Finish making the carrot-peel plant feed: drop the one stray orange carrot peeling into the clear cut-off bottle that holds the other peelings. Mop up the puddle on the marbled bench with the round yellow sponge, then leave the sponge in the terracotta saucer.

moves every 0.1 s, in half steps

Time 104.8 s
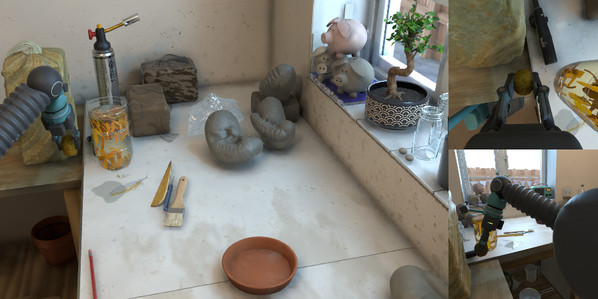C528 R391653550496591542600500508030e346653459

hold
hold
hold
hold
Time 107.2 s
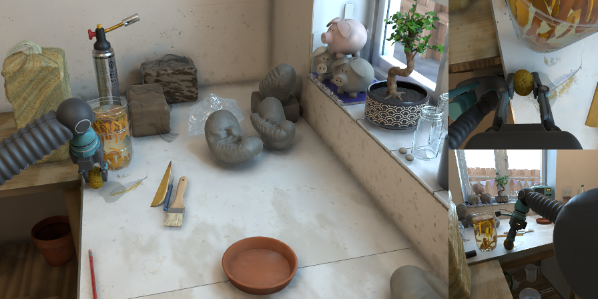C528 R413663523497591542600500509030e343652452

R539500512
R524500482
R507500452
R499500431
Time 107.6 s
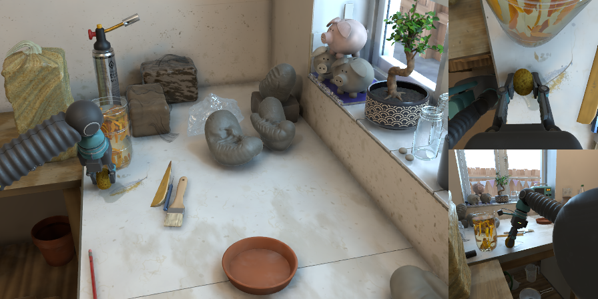C528 R419663519496591542600500509030e346653454

R502500421
R513500425
R532500433
R546502444
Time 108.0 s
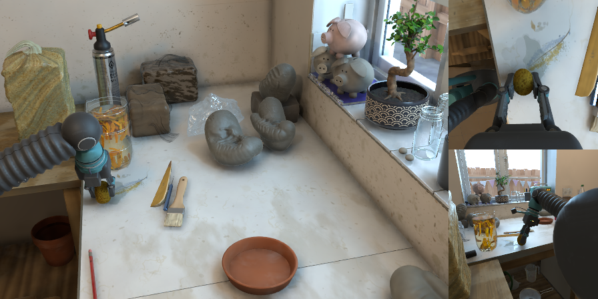C528 R423663504496590543600500508030e342652451

R548502478
R536502513
R508500544
R484500563
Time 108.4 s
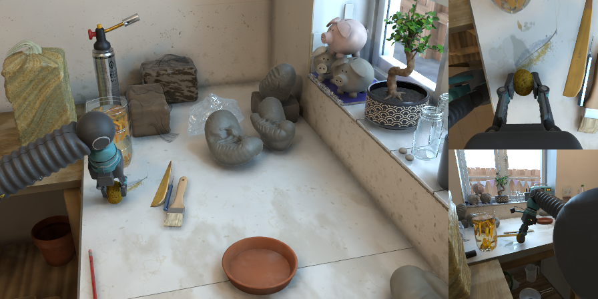C528 R428663508496591542600500509030e349653454

R476500575
R479502577
R473502571
R469500561
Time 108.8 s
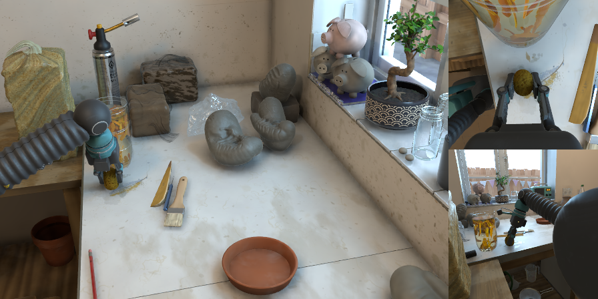C528 R422663523497591542600500509030e349653456

R494500537
R525500512
R548500483
R555500459
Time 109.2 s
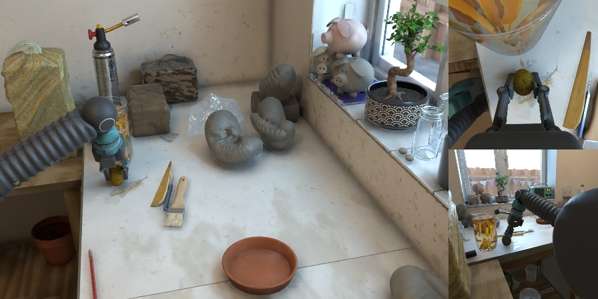C528 R426663525496591542600500508030e353653458

R544500439
R529502430
R510500423
R505496425500502500500
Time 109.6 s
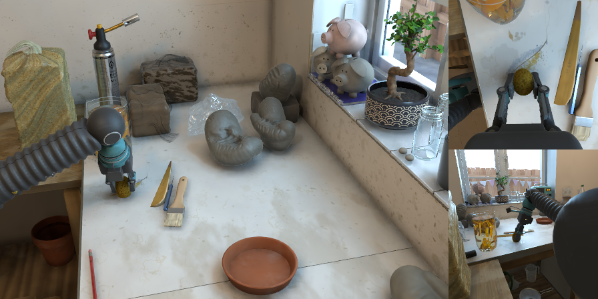C528 R433663509496590543600500508030e354653456

R511472443500508500500
R527448462498514499500
R547450462498524499500
R559466455500532500500
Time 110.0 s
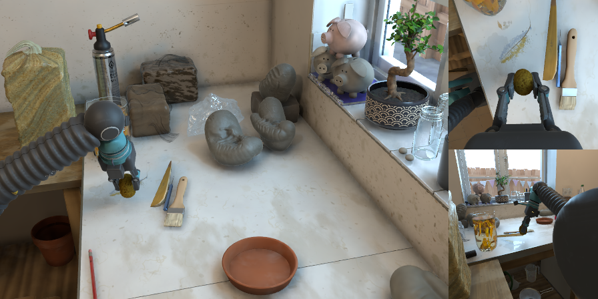C528 R440654499502590543600500495030e359654456

R563476450500536500500
R557478454500534500500
R536486471500522500500
R514496489
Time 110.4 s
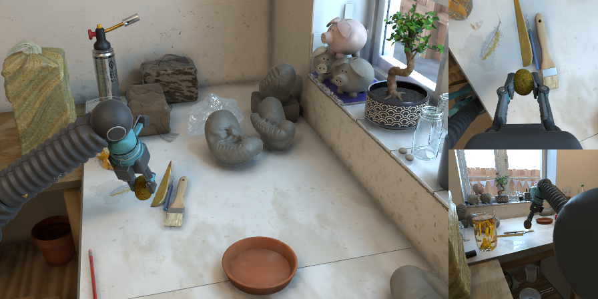C528 R449651491510590542597500476030e367656455

R502500501498502499500
hold
hold
hold
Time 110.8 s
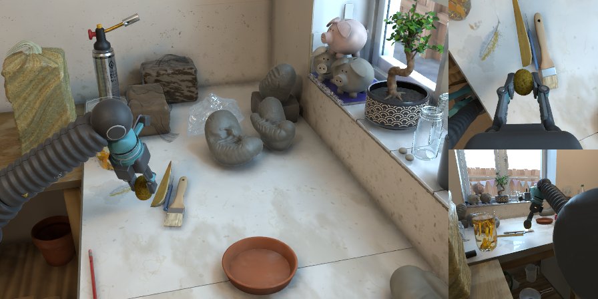C528 R450651492511591541597500475030e367656455

hold
hold
R521498483504510497500
R544498463509520495500
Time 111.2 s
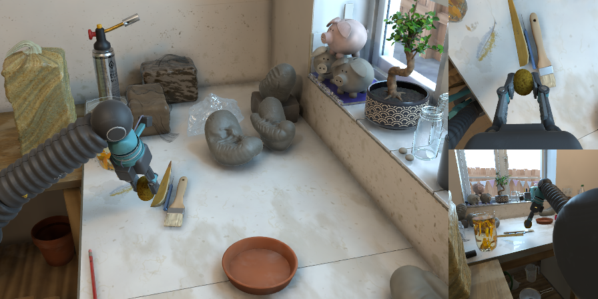C528 R452650489514590542596499471030e367656455

R560498449512526493500
R567498443512530488500
R572498441512532488500
R573496439514532489500
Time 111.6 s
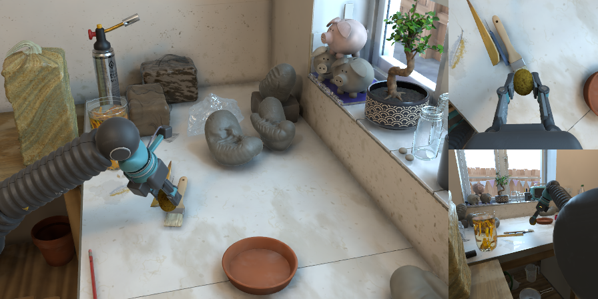C528 R466650477529584545587496451030e370656452

R573496439514534489500
R570496440512534488500
R572498441512534488500
R573498439512532488500
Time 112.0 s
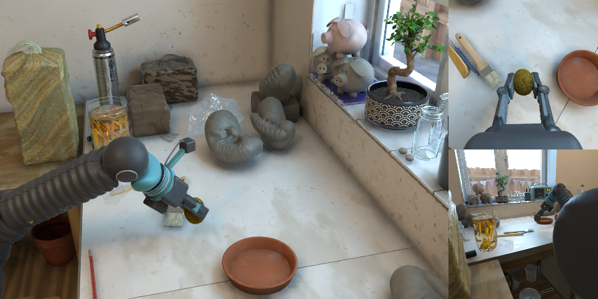C528 R480649466544578545575496433030e374658448

R573496439512532488500
R573498439514534489500
R573498439515534487500
R572504437512532488500
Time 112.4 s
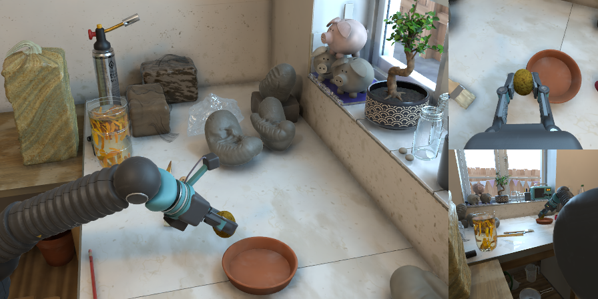C528 R497649452562568539554499416030e380660444

R567514443509526491500
R558524452505518494500
R545536461504510495500
R535544468
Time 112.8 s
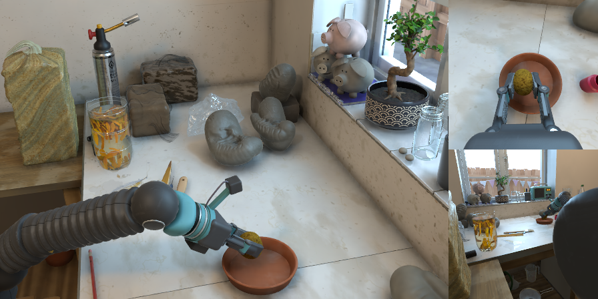C528 R508655442568564534544501410030e385663441

R522540482
R513532491498500499531
R504518495
hold
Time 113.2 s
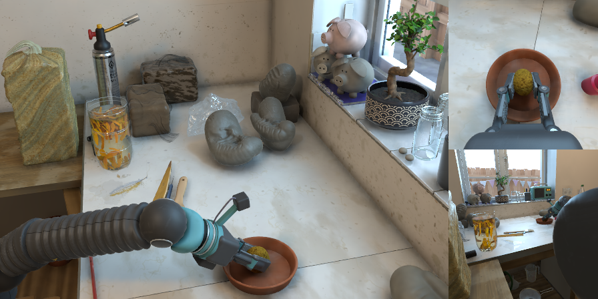C528 R511661440569564534544500410030e385663441

hold
hold
hold
hold
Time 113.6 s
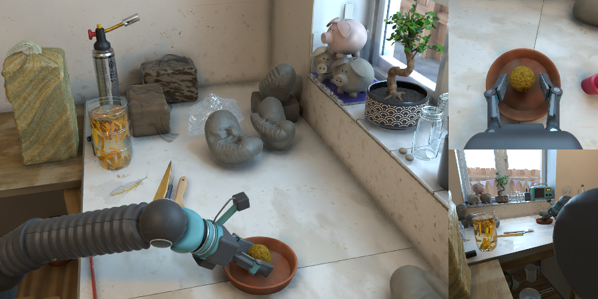C528 R511661440569564534544500410061e385663441

hold
hold
hold
R484484492
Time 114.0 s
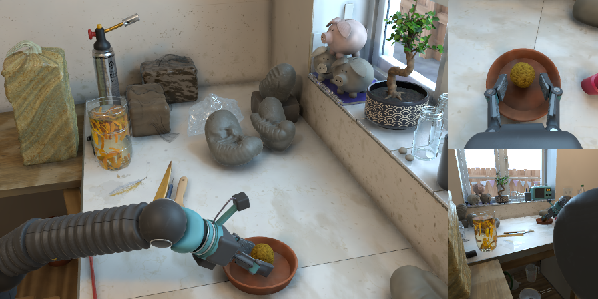C528 R510661440569564534544500410061e385663441

R467468485
R453448478
R451444477
R455446479
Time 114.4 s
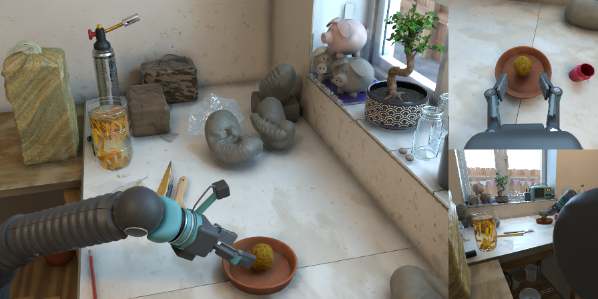C528 R501650435569564534544500410061e381661440

R467456485
R483476490
hold
R500500500
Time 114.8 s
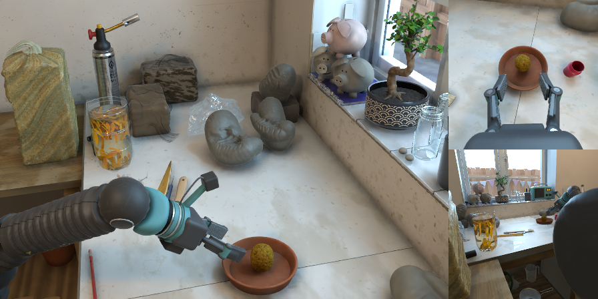C528 R498646433569564534544500410061e381661438

hold
hold
hold
hold
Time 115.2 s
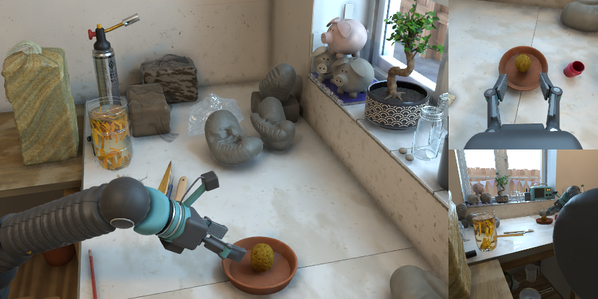C528 R498646433569564534544500410061e381661438

hold
hold
hold
hold
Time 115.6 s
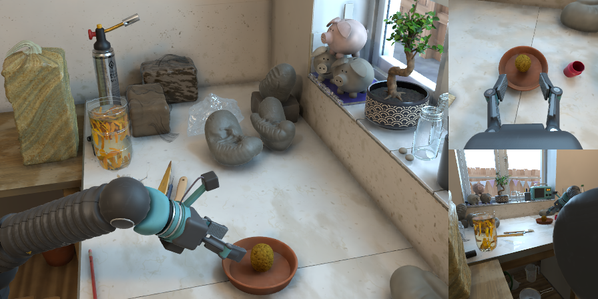C528 R498646433569564534544500410061e381661438

hold
hold
hold
hold
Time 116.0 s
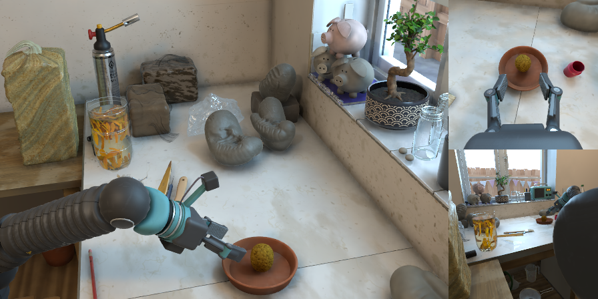C528 R498646433569564534544500410061e381661438

hold
hold
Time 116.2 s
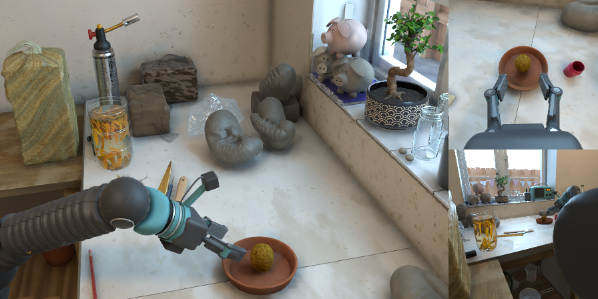C528 R498646433569564534544500410061e381661438

hold
hold
hold
hold
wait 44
done
